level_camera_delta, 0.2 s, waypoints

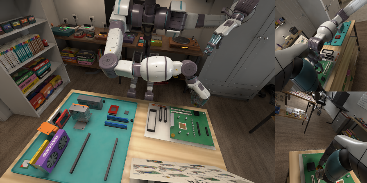R 405 577 551, 6 100 6, 70 0 -72, 4, tips 22 41 154, 24 75 155, 9 56 82. L 484 308 760, 0 100 0, 75 0 66, 119, tips 21 12 152, 34 -127 155, 9 -129 155. Base. Camera 694, 4 67 74, 100 -7 0

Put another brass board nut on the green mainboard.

R553503499499493499496t502507498i501494499m500500500 L500500500500500500500t501500500i500498500m500499500 B500500500
